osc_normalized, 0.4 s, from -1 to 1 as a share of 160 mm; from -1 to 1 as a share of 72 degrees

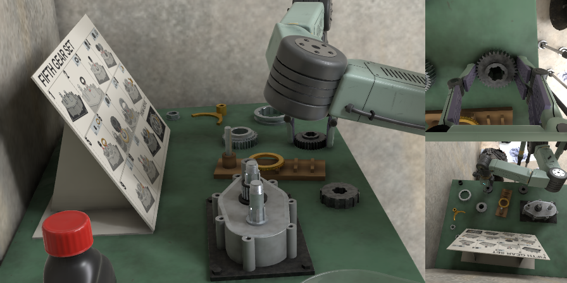R 612 -139 20, 1 0 -100, -97 -24 -1, 64. Base. Camera 218 1015 527, 43 -81 -39, -89 -45 -5

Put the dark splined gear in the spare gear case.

[-0.058, 0.375, 0.340, 0.000, -0.001, 0.067, 0.08, 0.000, 0.000, 0.000]
